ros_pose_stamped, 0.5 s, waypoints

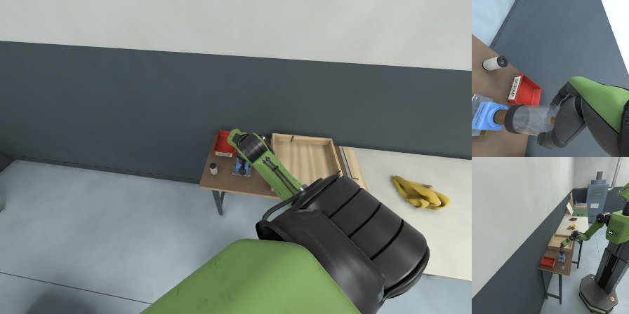R 453 -314 1067, 20 -60 -78, 95 31 0, 32, tips 15 15 124, 15 79 125, 6 45 63, -10 42 56. Head -34 54. Camera 110 -41 1582, 48 -33 -81, -57 -82 0
pose: {position: {x: 0.4526, y: -0.3140, z: 1.0669}, orientation: {x: 0.555, y: 0.762, z: -0.195, w: 0.271}}
gripper: {position: 0.0321}
thumb: {thumb_x: 0.0153, thumb_y: 0.0145, thumb_z: 0.1244}
index: {index_x: 0.0153, index_y: 0.0786, index_z: 0.1254}
middle: {middle_x: 0.0062, middle_y: 0.0446, middle_z: 0.0630}
ring: {ring_x: -0.0098, ring_y: 0.0424, ring_z: 0.0560}
head: {pan: -0.601, tilt: 0.950}

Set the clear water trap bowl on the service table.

pose: {position: {x: 0.4686, y: -0.3614, z: 1.0869}, orientation: {x: 0.623, y: 0.707, z: -0.223, w: 0.251}}
gripper: {position: 0.0170}
thumb: {thumb_x: 0.0163, thumb_y: 0.0352, thumb_z: 0.1211}
index: {index_x: 0.0172, index_y: 0.0581, index_z: 0.1218}
middle: {middle_x: 0.0063, middle_y: 0.0442, middle_z: 0.0630}
ring: {ring_x: -0.0098, ring_y: 0.0416, ring_z: 0.0565}
head: {pan: -0.593, tilt: 0.945}
